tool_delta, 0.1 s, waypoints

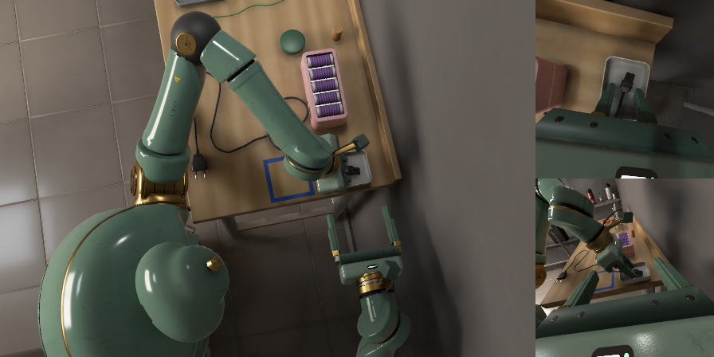R 173 1171 156, -15 23 96, 99 -1 16, 97. L 160 1279 272, 42 90 7, 15 1 -99, 34. Camera 2154, 0 98 19, 100 0 0

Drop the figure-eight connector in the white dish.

R501499500500500499500 L513500473500500500500
